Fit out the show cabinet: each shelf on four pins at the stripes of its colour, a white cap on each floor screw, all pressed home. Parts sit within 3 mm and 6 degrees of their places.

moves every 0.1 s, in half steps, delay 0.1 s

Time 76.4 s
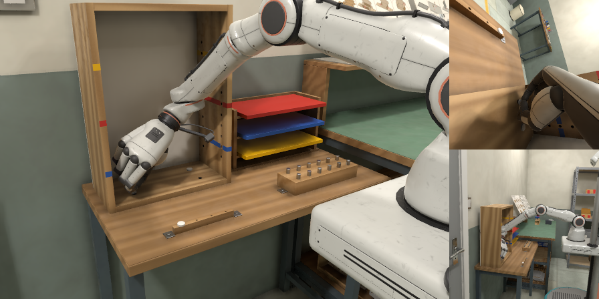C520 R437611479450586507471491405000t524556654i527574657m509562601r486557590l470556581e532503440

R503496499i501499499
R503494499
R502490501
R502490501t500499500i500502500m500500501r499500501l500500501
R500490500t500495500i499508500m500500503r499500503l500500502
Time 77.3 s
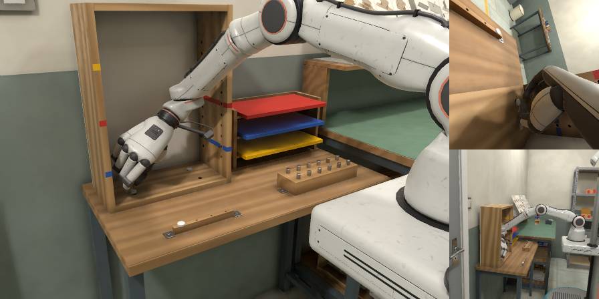C520 R437610479450586507471491405004t524548655i526586657m509562604r486557593l469556584e532502440

hold
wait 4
R503504499
R503510499
R503512499
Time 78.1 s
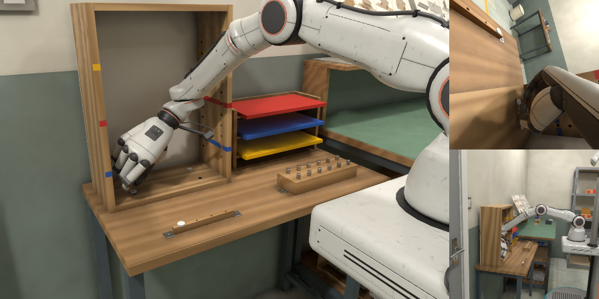C520 R437610479450586507471491405006t524547655i525587657m509562605r486557593l469556584e532503440

R503508499
R503504499
R502502501
hold
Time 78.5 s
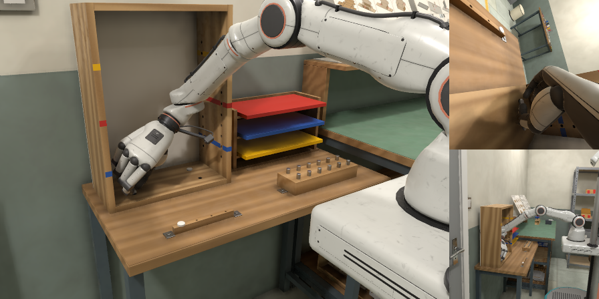C520 R437613479450586507471491405006t524547655i525587657m509562605r486557593l469556584e532504441

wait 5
Rt500506500i500495500
hold
Ri500495500
Rt500503500i501494500
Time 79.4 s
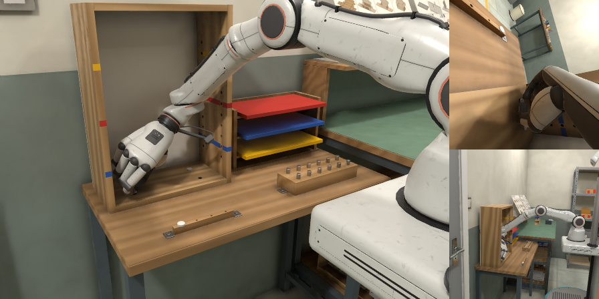C520 R437613480450586507471491405000t524551655i525584657m509562605r486557593l469556584e531505441

Rt500499499i500498498m500500499
Rm500500497r500500498l501500498
Rt500501499i500498499m500500496r500500497l501500497
Rm500500496r500501496
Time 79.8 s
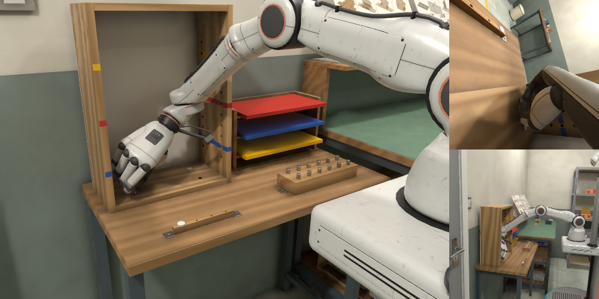C520 R437613480450586507471491405000t524552654i526581656m509562604r486557593l469556584e531505441

Rt500504501i500497501m500500503r500500502l500500502
Rt500500501i500501500
R501498498t500500499i500499499m500500502r500500501l500500501
R503498499m500500498r500500498l501500498
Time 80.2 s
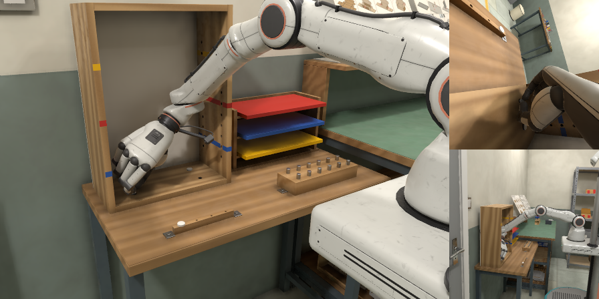C520 R437613480450586507471491405000t524553655i526580657m509561604r486557593l469556584e532505441

Rt501500500i500499500m500500499r500500499l501500499
R502494501t500499501i500502501m500500501r500500501l500500501
Rt500494501i499507501r500500502l500500502
hold
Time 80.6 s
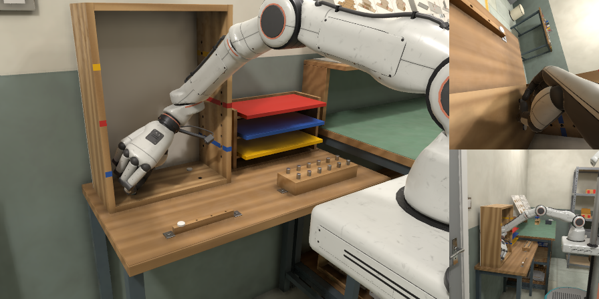C520 R437613480450586507471491405000t524553654i526579656m509561603r486557592l470556583e532505441

R503498499m499500501
hold
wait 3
R503496499
hold
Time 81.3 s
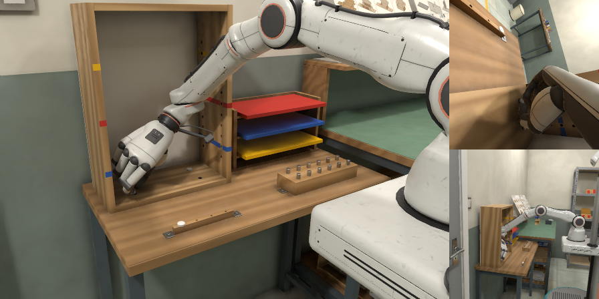C520 R437612480450586507471491405005t524547655i525586657m509561605r486557593l469556584e532505441

R503494499
R503492499
R502488501
R502486501
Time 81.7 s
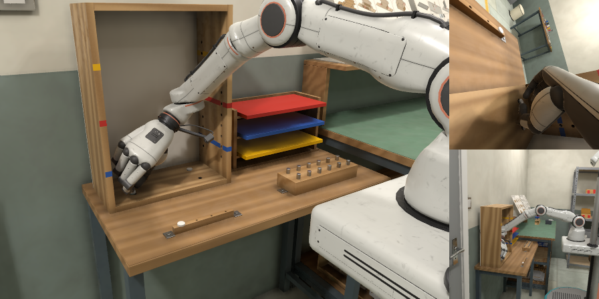C520 R437612480450586507471491405005t524547655i525586657m509561605r486557593l469556584e532504441

R503484499
R503486499
hold
hold
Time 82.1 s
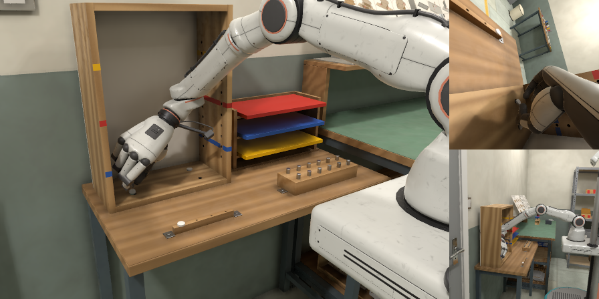C520 R437609480450586507471491405005t524547655i525586657m509561605r486557593l469556584e532502440

hold
hold
hold
R502498496505506504500
R501498494511512509500
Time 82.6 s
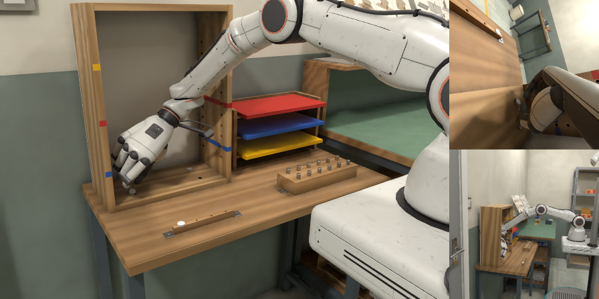C520 R437609480450586508471491405005t524547655i525586657m509561605r486557593l469556584e532502440

R502496490517518516500
R502496490519522517500
R504498491521522518500i501500500
R502500490521522518500
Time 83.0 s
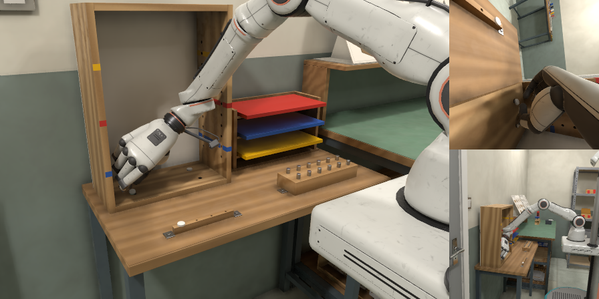C520 R436608479443578526457499410005t524547655i525586657m509561605r486557593l469556584e534490436

R503502488519522517500
R502502490518520514500
R503502493517516512500i499500500
R504502495511512509500
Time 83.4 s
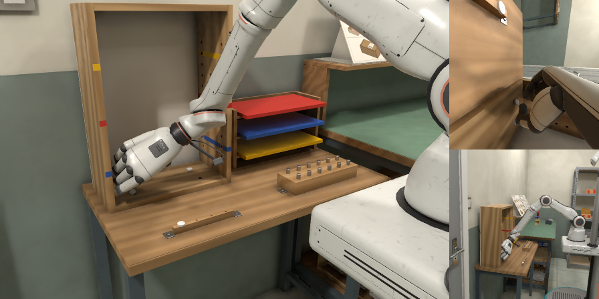C520 R436609478441566546443506418006t524547655i526586657m508561605r486557593l469556584e535481431

R503500497507506505500
hold
hold
hold
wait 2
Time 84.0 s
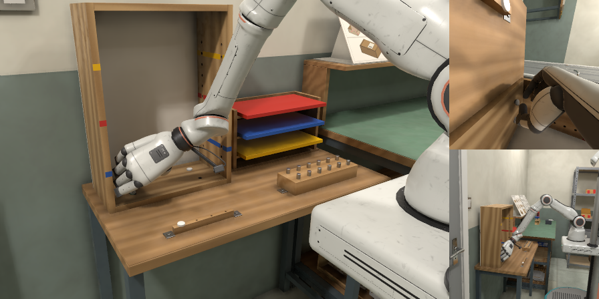C520 R436609478441563551440507421006t524547655i525586657m508561605r486557593l469556584e534480430

R499504502
R498510504
R498512504
R500508504
R501506503
